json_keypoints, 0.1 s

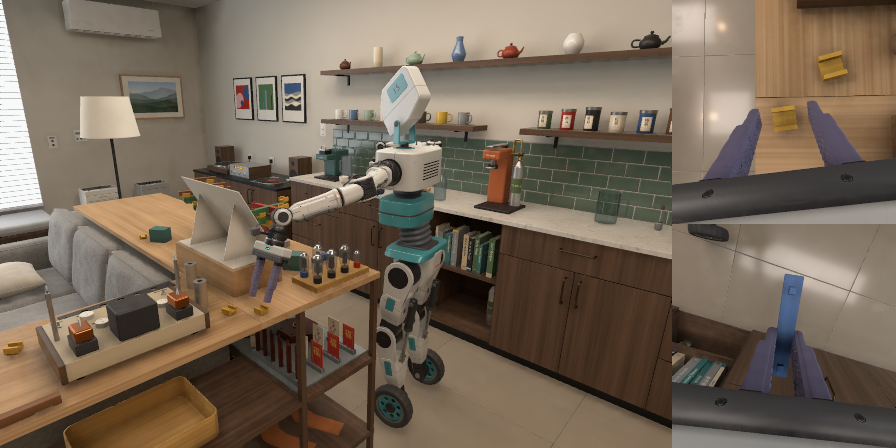R 430 -420 138, 0 0 -100, 100 0 0, 19. L 102 895 63, 2 41 -91, 100 -5 0, 58. Base. Camera -805 1749 661, 56 -78 -28, -81 -58 0
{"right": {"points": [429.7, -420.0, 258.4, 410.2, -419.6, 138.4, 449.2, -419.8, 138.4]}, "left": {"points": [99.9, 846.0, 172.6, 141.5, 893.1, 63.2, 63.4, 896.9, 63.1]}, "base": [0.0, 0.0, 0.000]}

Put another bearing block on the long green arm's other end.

{"right": {"points": [429.8, -419.9, 258.5, 415.6, -419.6, 138.5, 443.9, -419.7, 138.5]}, "left": {"points": [97.8, 844.7, 146.9, 139.4, 891.8, 37.5, 61.3, 895.6, 37.4]}, "base": [-0.1, 0.0, 0.000]}
